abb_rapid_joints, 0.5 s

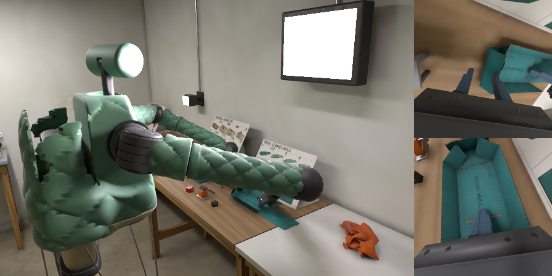R joints 74 30 -106 86 -65 32 -56, 793 34 17, -1 68 -74, 100 1 1, 0. L joints 82 48 -107 95 -86 55 45, 786 239 60, 1 -28 -96, 2 -96 28, 42. Torso joints 844. Base. Camera -207 -1162 832, 48 83 -27, 86 -51 -4
T_ROB_R: MoveAbsJ [74.4,30.3,-106.5,86.4,-65.5,32.4,-56.5], vmax, fine, tool0;
T_ROB_R: g_MoveTo 0.0;
T_ROB_L: MoveAbsJ [81.7,48.2,-107.5,95.5,-86.4,54.6,44.8], vmax, fine, tool0;
T_ROB_L: g_MoveTo 42.1;
Set_torso [844.0];
Set_base [0.0,0.0,0.0];

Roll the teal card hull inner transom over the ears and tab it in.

T_ROB_R: MoveAbsJ [74.2,29.9,-106.7,86.1,-65.6,32.3,-56.5], vmax, fine, tool0;
T_ROB_L: MoveAbsJ [78.8,49.2,-104.6,94.6,-81.3,51.0,39.6], vmax, fine, tool0;
T_ROB_L: g_MoveTo 42.2;
